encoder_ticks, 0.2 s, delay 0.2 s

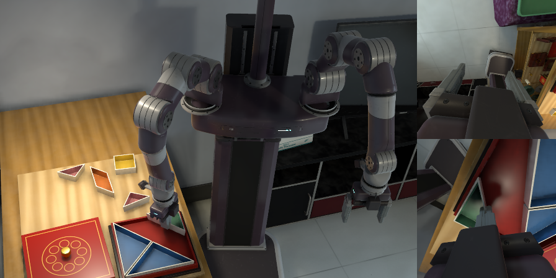R joints 28 56 38 100 -2 -10 -86, 272 -298 53, -6 4 -100, 87 -49 -8, 2. L joints 14 26 27 101 0 26 -14, 418 276 261, 0 0 -100, 0 -100 0, 94. Torso joints 880. Base. Camera 1481 -241 1485, -75 4 -66, 2 100 4
2365,2682,2484,3190,2022,1932,1071,2,2205,2345,2356,3197,2049,2342,1890,94,880,0,0,2048

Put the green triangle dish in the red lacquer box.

2362,2705,2488,3171,2025,1923,1070,22,2205,2345,2356,3196,2049,2342,1890,94,880,0,0,2048
